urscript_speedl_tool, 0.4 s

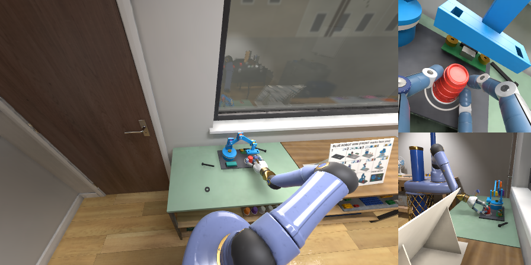R 385 774 583, -8 40 91, 100 1 8, 29, tips 0 -41 148, 10 6 146, -13 8 147. Base. Camera 1623, 0 66 75, 100 0 0

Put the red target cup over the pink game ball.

speedl(in_tool([0.000, 0.000, 0.000, 0.00, 0.00, 0.00]), a=5)
rq_move(187)
set_thumb([0.000, -0.033, 0.002])
set_index([0.012, 0.010, 0.003])
set_middle([-0.010, 0.010, 0.003])
set_base([0.000, 0.000, 0.000])
